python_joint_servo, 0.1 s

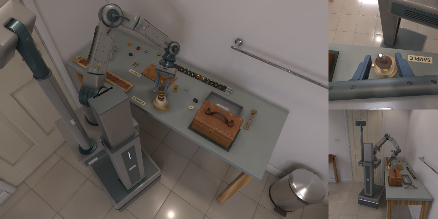R joints 56 40 -53 109 4 73 -48, -47 -352 185, -29 55 -78, 89 46 -1, 49. Torso joints 527. Base. Camera -650 170 1118, 42 -38 -82, -64 -77 3
arm.servo_j([0.971, 0.693, -0.918, 1.911, 0.062, 1.274, -0.835])
arm.gripper.move(0.049)
torso.move(0.527)
base.move(0.000, 0.000, 0.000)

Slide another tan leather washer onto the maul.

arm.servo_j([0.969, 0.689, -0.920, 1.893, 0.060, 1.295, -0.833])
